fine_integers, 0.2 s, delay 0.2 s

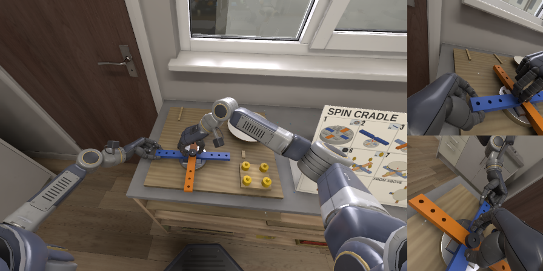R 477 46 67, 0 -1 -100, -4 100 -1, 36, tips 15 22 125, 23 72 126, 6 72 125, -10 40 66, -21 39 60. L 485 187 49, -2 -80 -60, -100 3 0, 13, tips 16 -27 124, 16 -66 125, 6 -45 63, -10 -43 56, -22 -42 51. Base. Head 0 50. Camera 111 1 604, 65 0 -76, 0 -100 0
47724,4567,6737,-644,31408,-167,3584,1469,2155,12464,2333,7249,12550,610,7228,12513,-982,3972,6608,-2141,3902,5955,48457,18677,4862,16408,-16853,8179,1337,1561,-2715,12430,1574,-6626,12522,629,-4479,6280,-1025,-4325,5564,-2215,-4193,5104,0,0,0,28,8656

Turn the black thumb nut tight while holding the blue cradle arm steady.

47702,4603,6799,-13273,28492,-72,3611,1459,2170,12464,2324,7242,12552,610,7234,12509,-999,3957,6555,-2119,3904,5960,48448,18698,4872,16410,-16847,8184,0,1814,-4709,11833,1855,-4694,11895,630,-4459,6301,-1036,-4353,5538,-2137,-4114,5084,-3,3,2,31,8655
